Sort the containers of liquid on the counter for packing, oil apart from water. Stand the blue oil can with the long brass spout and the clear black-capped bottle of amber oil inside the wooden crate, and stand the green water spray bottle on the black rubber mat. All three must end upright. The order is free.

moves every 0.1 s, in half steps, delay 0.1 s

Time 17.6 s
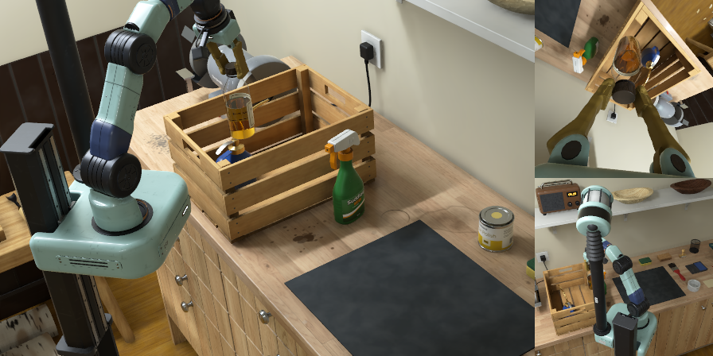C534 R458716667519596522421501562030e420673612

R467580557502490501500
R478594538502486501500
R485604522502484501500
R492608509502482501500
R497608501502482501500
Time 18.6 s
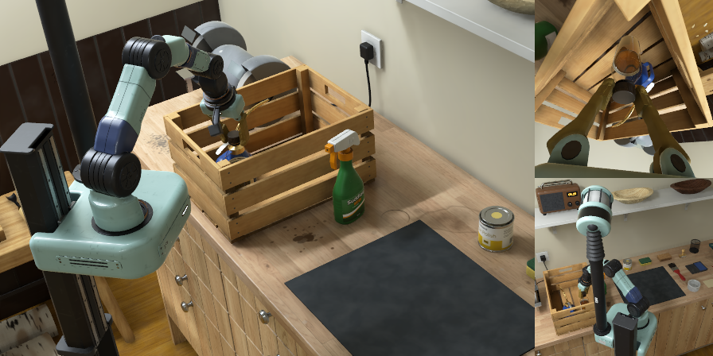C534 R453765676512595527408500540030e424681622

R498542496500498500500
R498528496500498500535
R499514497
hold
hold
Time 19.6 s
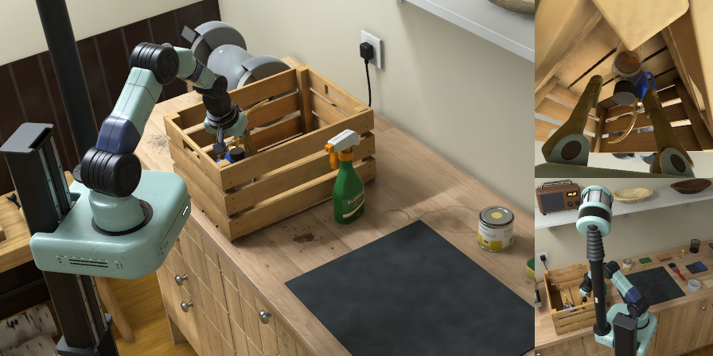C534 R453774675512595527408500539065e426686625

hold
R499488497
R498470492
R494440483
R490414473
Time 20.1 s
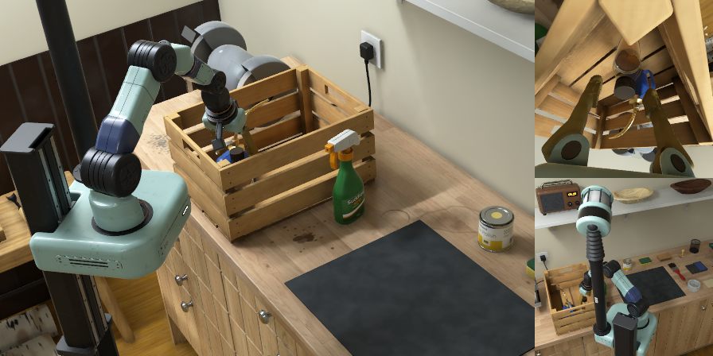C534 R453770674512595528408500539065e425684624

R497402468500502500500
R515408465500506500500
R552438465504512498500
R590470468507518495513
R609488470510520494500
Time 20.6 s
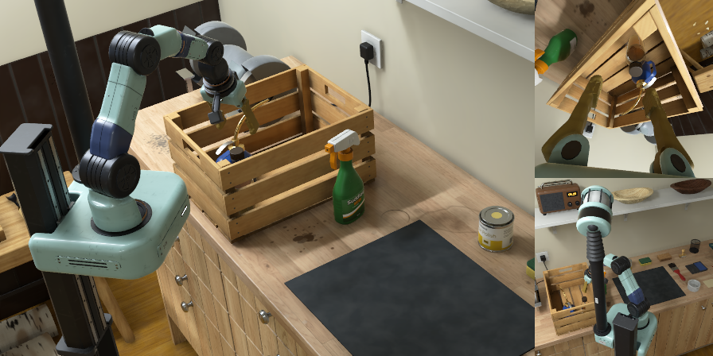C534 R459749666515594530410500544065e421673612

R614494470514518492500
R612492469516518488500
R612490469517516487500
R611490471518514485500
R607492474519512483500
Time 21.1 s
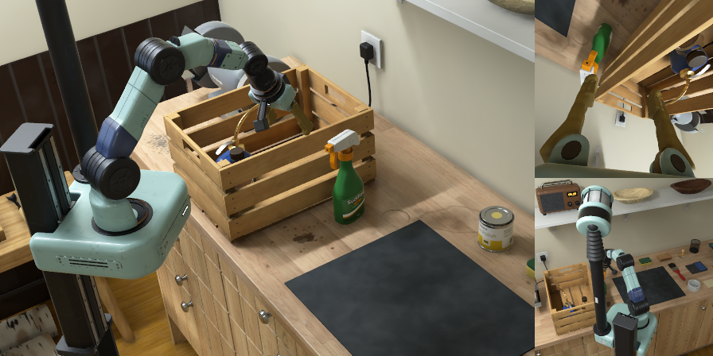C534 R491746658528587541419499558078e434678607

R586494478515510486500
R560498484511508488500
R533498491507504492500
R516498496505502496500
hold
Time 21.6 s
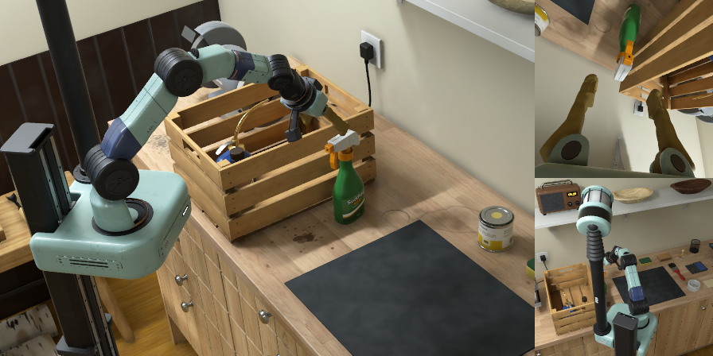C534 R505745654536581547422499562078e440682605

R503500499
hold
hold
R508518509500504500500
R516536521500506500500
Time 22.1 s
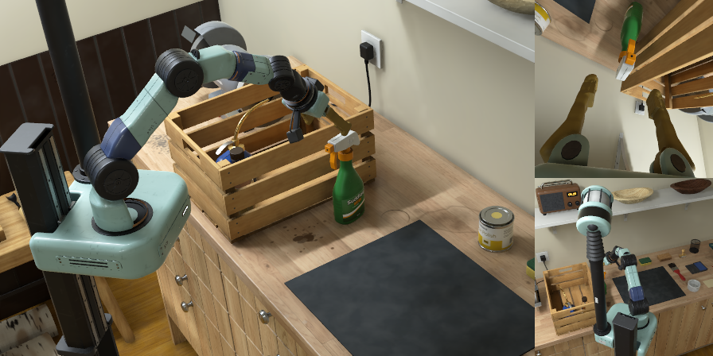C534 R506747655538580547423499563078e441683606

R528558532499510497500
R537570540499512497500
R533566539
R526552531500502500460
R517534519
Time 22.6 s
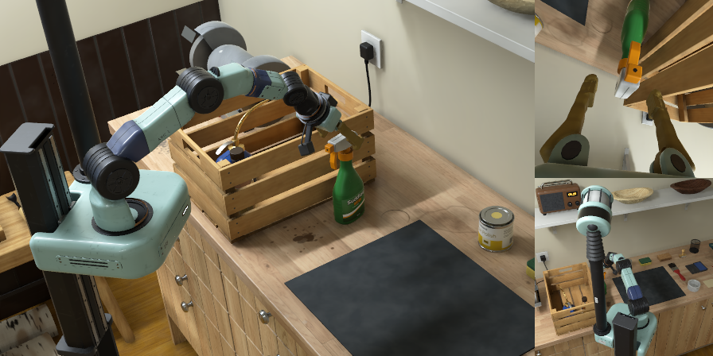C534 R513761663541580544427500568078e447696612

R510522510
R504510505
hold
R502500501
R502500501500502500462
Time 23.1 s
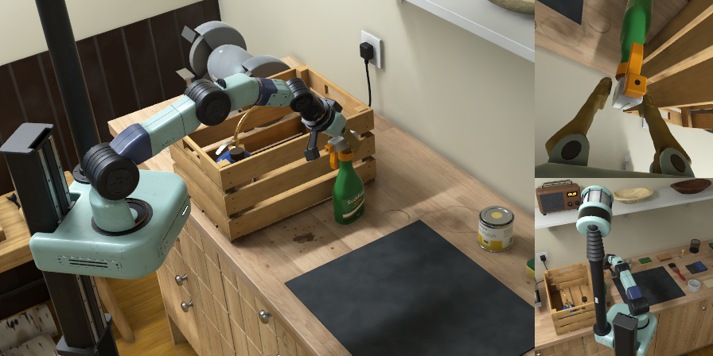C534 R515765666541580544427500568038e449704615

hold
hold
R498500499
R498498499
R500492500
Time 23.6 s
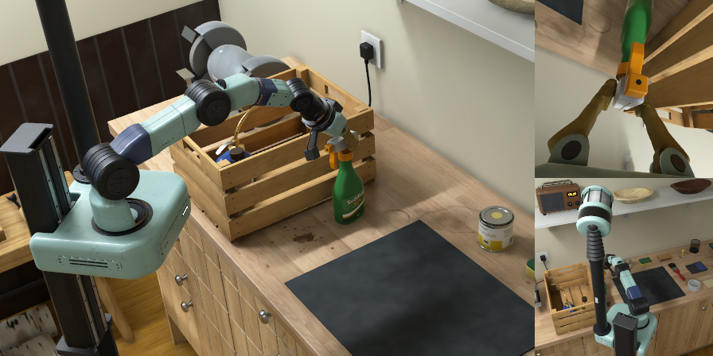C534 R515765666541580543427500569023e449704615

R500478500
R500450500
R499430497
R498428496
R498444499
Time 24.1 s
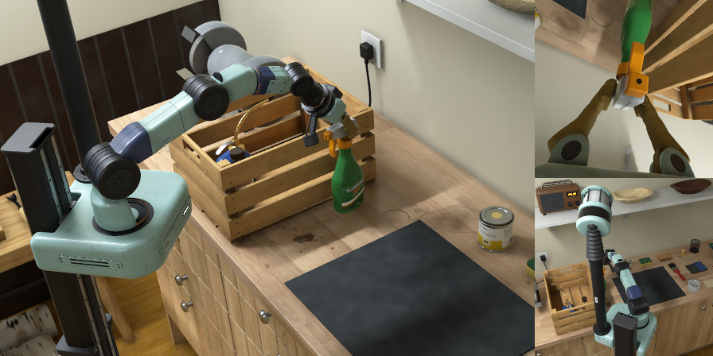C534 R515756666540581543427500569023e448701614

R500470500
R500490500
hold
hold
hold
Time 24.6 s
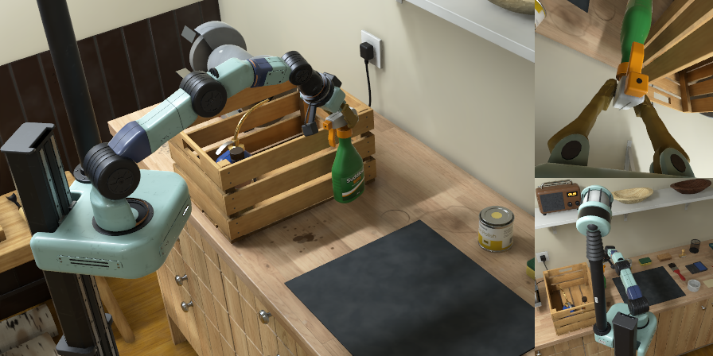C534 R516751666541580543427500569023e448698614

hold
R496494495
hold
hold
hold
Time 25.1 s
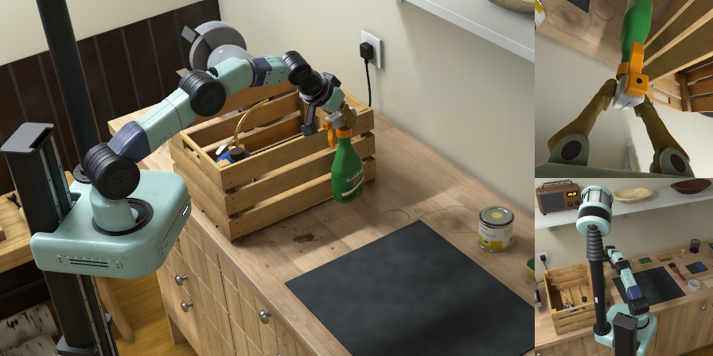C534 R515750665541580543427500569023e447698614

R505496480501506498500
R512498459501512498500
R524500431500520500500
R531502409501528503500
R533500397500532500500
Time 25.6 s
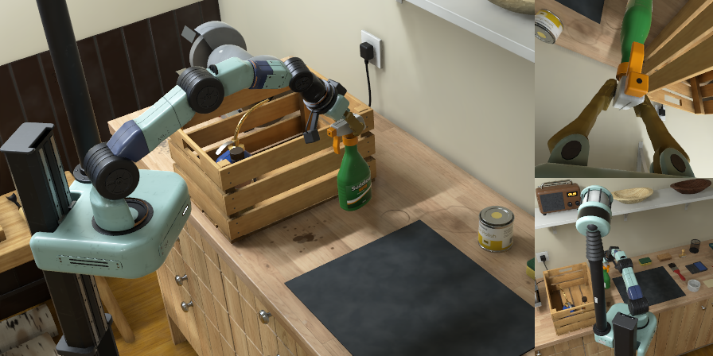C534 R519751655546580539435500576023e447694610

R530500395500534500500
R533500397499532502500
R542502402499530502500
R550504404498526499500
R553508408499522497500
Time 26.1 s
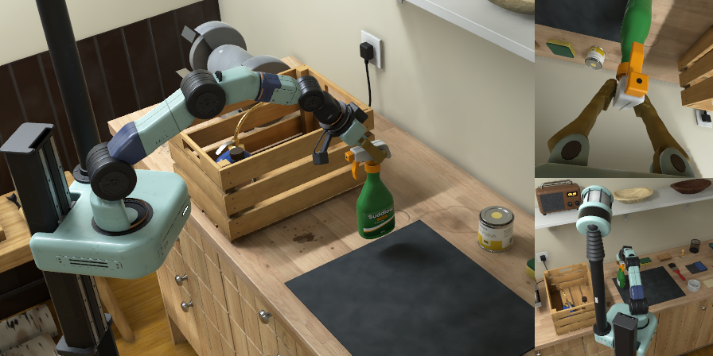C534 R530752629554580525459500591023e450692601

R551518411500520500500
R543526421500518500500
R526536446
R511540472499506497500
R503534490
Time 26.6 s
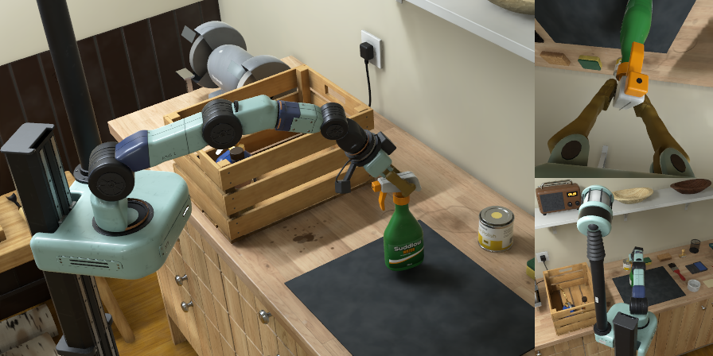C534 R541760610557580518471499596023e456704594

R498524499500500500535
R496512500499500502500
hold
hold
hold
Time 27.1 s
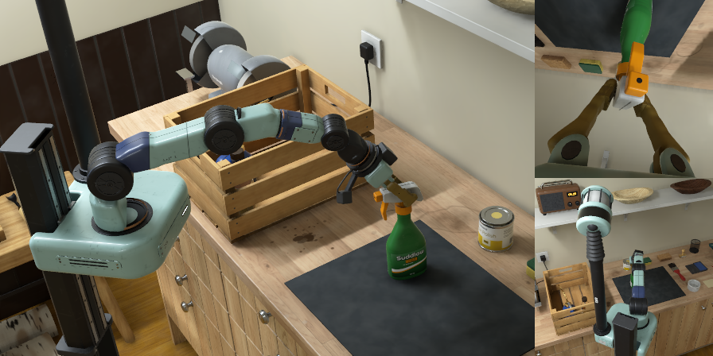C534 R541764610558580517473500596024e457707594

hold
hold
hold
R500500500
hold
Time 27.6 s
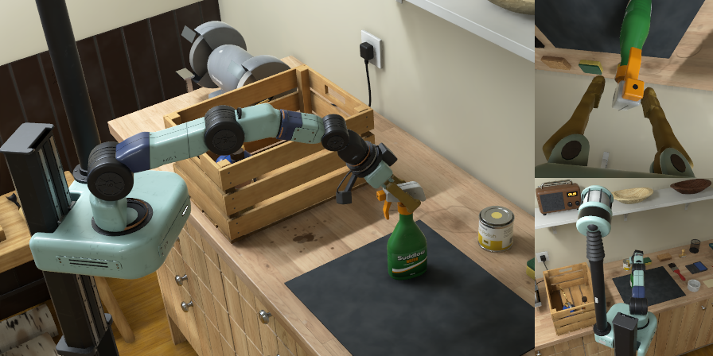C534 R541765610558580516473500596058e457707594

hold
hold
hold
R500500500
R502500501
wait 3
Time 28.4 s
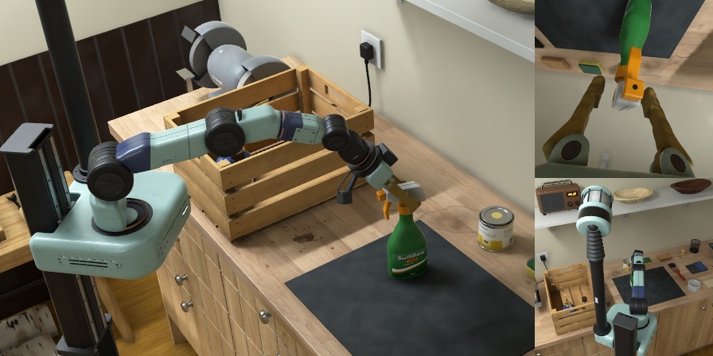C534 R541765610558580516473500596058e457708594

R497492498
R490480497
R476462493
R465444489
R453428485
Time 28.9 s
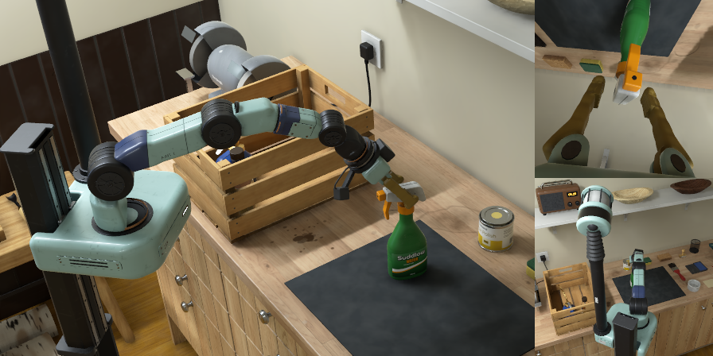C534 R538759609558580516473500596058e454697593

R444420482500500500540
R439418481500500500540
R438424483501500503540
R448440486501498503540
R462460490499498502540
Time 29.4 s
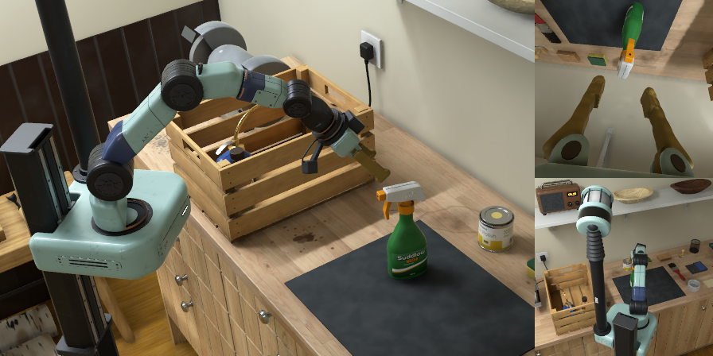C534 R525740605559579517473500596058e442679591

R480480495499500502532
hold
hold
hold
hold
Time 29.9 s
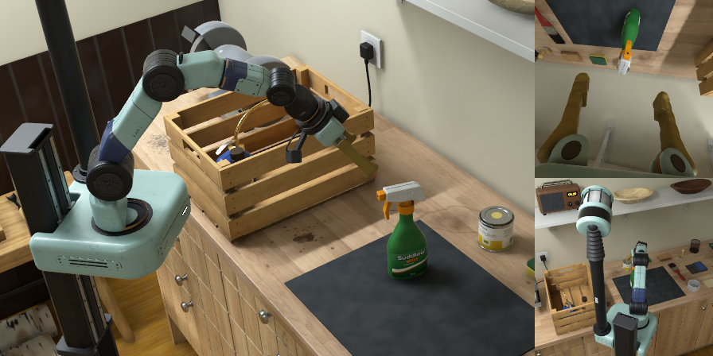C534 R520735604558580517472500596100e436675590

hold
hold
hold
hold
hold
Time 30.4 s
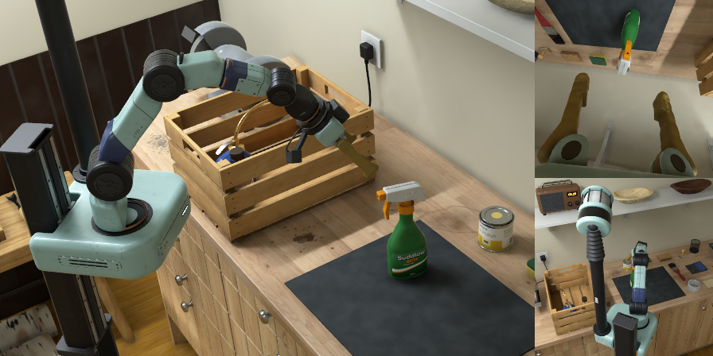C534 R520735604558580517472500596100e436675590

hold
hold
hold
hold
hold
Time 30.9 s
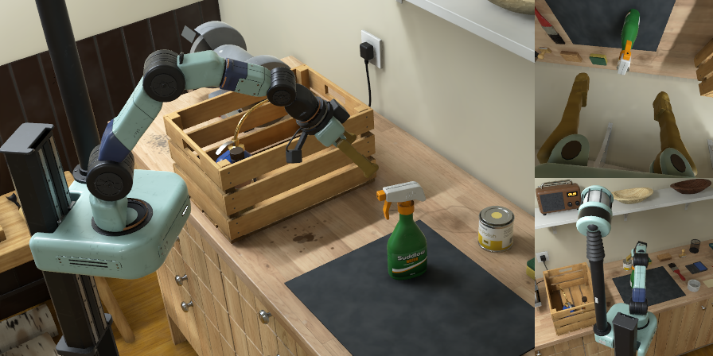C534 R520735604558580517472500596100e436675590

done
